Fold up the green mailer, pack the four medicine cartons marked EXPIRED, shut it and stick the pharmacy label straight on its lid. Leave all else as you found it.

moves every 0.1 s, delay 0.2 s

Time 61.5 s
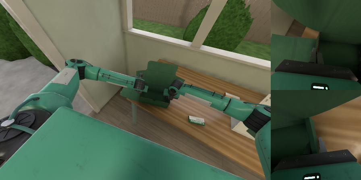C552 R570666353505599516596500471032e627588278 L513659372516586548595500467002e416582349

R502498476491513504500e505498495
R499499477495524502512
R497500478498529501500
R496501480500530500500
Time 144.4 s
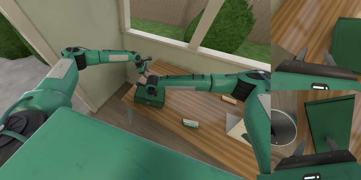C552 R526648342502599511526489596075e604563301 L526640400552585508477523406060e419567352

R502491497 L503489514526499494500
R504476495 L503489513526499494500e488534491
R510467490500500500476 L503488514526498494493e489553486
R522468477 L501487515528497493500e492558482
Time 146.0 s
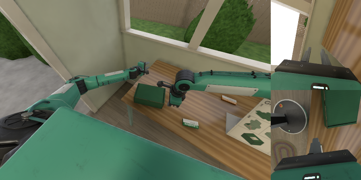C552 R551623316499600500526500596000e633547279 L528627418564520574498597476035e410605336

hold
B502498497
B508495488
B515490478
B522485467
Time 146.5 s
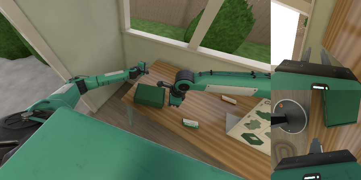C552 R551623316500600500526500596000e634547279 L528627418564520574498597476035e411605337

B528479457
R503500499 B533475448
B538471440
B541469434
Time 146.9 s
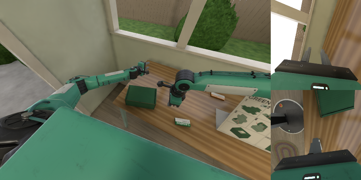C552 R552623316500600500527500596000e634547279 L529627418564520574498597476035e412605337

B544465428
B547463425
B549462422
B549462421
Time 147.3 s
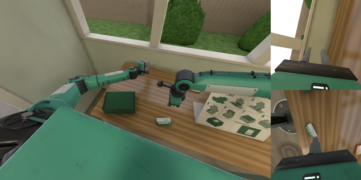C552 R551623316500600500527500596000e634547279 L529627418564520574498597476035e411605336

B548462422
B547463425
B545465428
B542468433
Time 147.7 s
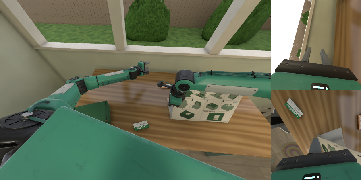C552 R551623315499600500527500596000e633547278 L528628418564520574498597476035e410605336

B537472441
B532476449
B527480457
B520485468
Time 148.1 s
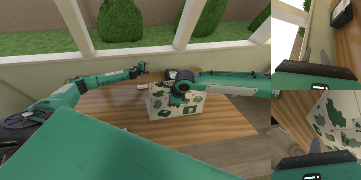C552 R551623315499600500526500596000e632547278 L528627418564520574497597476035e409605336

B514489478
B507495489
hold
hold
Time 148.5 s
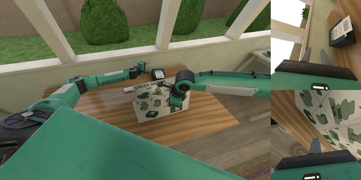C552 R551623315499600500526500596000e632547278 L528627418564520574497597476035e409605336

hold
hold
hold
hold
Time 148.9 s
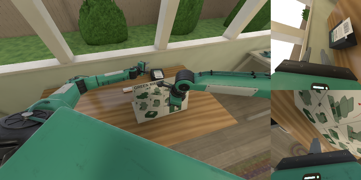C552 R551623316500600500526500596000e634547279 L528627418564520574498597476035e411605337

hold
L502500496
L516509486500502500500
L530518474500503500500
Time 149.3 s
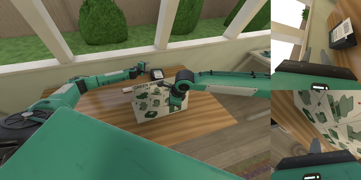C552 R551623316499600500526500596000e633547279 L528627418564520574498597476035e411605336

L530526471501502500500
L522529475501502500500
L512534479
L504537483
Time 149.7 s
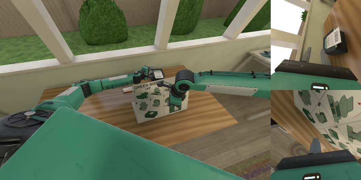C552 R551623316499600500526500596000e633547279 L539636408566520572497597477035e418615332

L504532488e511522483
L508524493500500500496
L514512499
L518503504500500500493
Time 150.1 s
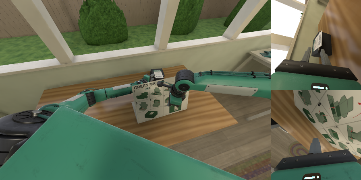C552 R551623316499600500526500596000e633547279 L542650402567520572497597477035e422624326

L519499507
L518499507500500500484
L511498504
hold
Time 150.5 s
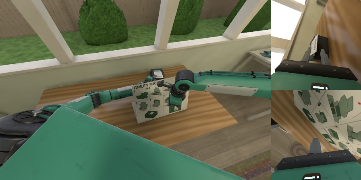C552 R551623316499600500526500596000e633547279 L549654404567519571497597477035e430626325

L500498499
L500498499500500500491
hold
L499498499500500500491
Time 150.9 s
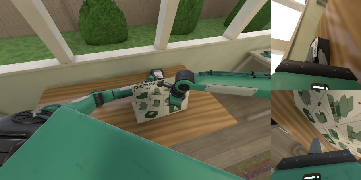C552 R551623316499600500526500596000e633547279 L552653405567519571497597477019e433626326

hold
L500502497
L500499492
L500495486
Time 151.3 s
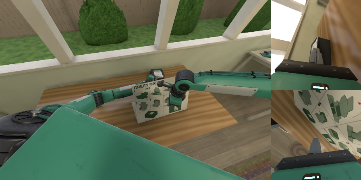C552 R551623316499600500526500596000e633547279 L552652406567519572497597477000e433626326

L498487486
L496479492
L494472502
L493468509
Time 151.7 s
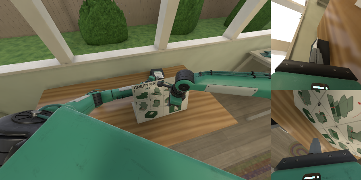C552 R551623316499600500526500596000e633547279 L552650401567519571497597477000e430625326

L492464516
L492464520e494471521
L494470518e496474518
L495475514
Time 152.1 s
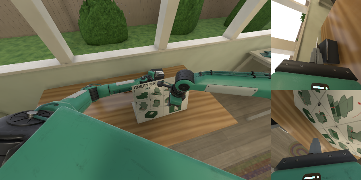C552 R551623316499600500527500596000e633547279 L549636405567519572497597477000e426616333

L496480511
L496484509
L498491504
hold
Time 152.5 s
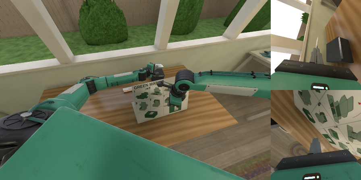C552 R551623316499600500526500596000e633547279 L547625412567520571497597477000e424607339

L500499499
hold
hold
B497502505
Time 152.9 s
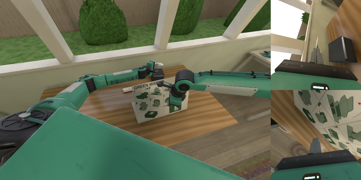C552 R551623316499600500526500596000e633547279 L546623413567520571497597477000e423605340

B492505514
B486508524
B480512533
B475515542
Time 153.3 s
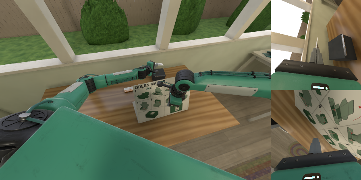C552 R551623315499600500526500596000e632547278 L546624413567520572496597476000e422605340

B470517551
B466519558
B463521564
B459523570
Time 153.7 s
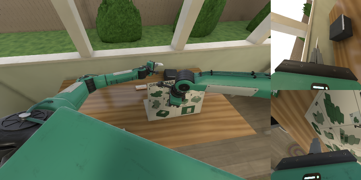C552 R551623315499600500526500596000e630547280 L546624413567520572497597477000e418605336

B456525574
B453526578
B453525579
B453525580
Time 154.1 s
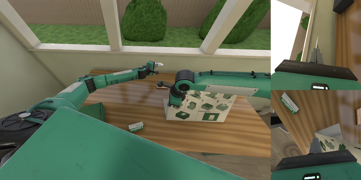C552 R551623315499600500526500596000e632547278 L546624413567520572496597476000e422605339

B453526580
B454525577
B456524574
B459522568
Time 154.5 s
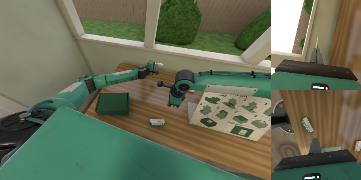C552 R551623316499600500526500596000e633547279 L546623413567520571497597477000e423605340

B463521563
B466519557
B471517549
B477514540
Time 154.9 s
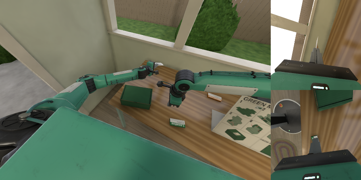C552 R551623316500600500526500596000e634547279 L547623413567520571497597477000e424605340

B482511532
B488507522
R502500499 B494504511
hold
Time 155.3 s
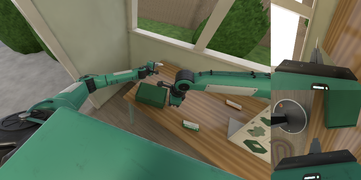C552 R551623316500600500527500596000e634547279 L547623414567519571497597477000e424605340

hold
hold
hold
hold
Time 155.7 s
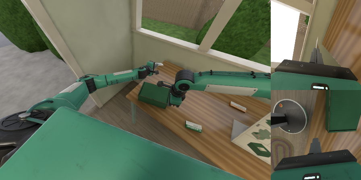C552 R551623316499600500527500596000e633547279 L546624413567520571497597476000e423605340

hold
hold
R508503522500502500500 L494500475500505500500
R515507545500503500500 L488501450499510499500
